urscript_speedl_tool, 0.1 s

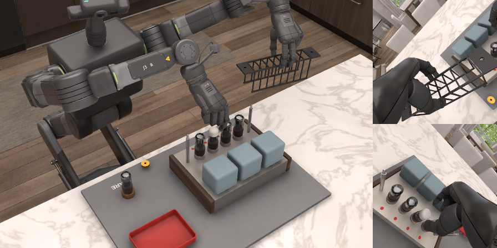R 74 895 989, 0 100 0, 69 0 -72, 26, tips 15 19 124, 15 75 125, 6 44 74, -10 40 66, -21 39 59. L 275 800 1167, 0 100 0, -38 0 93, 48, tips 16 -15 124, 24 -78 125, 7 -78 125, -10 -43 56, -22 -42 51. Base. Camera 1076, 0 67 74, 100 1 0

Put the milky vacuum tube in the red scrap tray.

speedl(in_tool([0.000, 0.000, 0.000, 0.00, 0.00, 0.00]), a=5) # right
rq_move(186) # right
set_thumb([0.000, 0.000, 0.000]) # right
set_index([0.000, 0.000, 0.000]) # right
set_middle([0.000, 0.000, 0.000]) # right
set_ring([0.000, 0.000, 0.000]) # right
set_little([0.000, 0.000, 0.000]) # right
speedl(in_tool([0.000, 0.000, 0.000, 0.00, 0.00, 0.00]), a=5) # left
rq_move(167) # left
set_thumb([0.000, 0.000, 0.000]) # left
set_index([0.000, 0.000, 0.000]) # left
set_middle([0.000, 0.000, 0.000]) # left
set_ring([0.000, 0.000, 0.000]) # left
set_little([0.000, 0.000, 0.000]) # left
set_base([0.000, 0.000, 0.00])
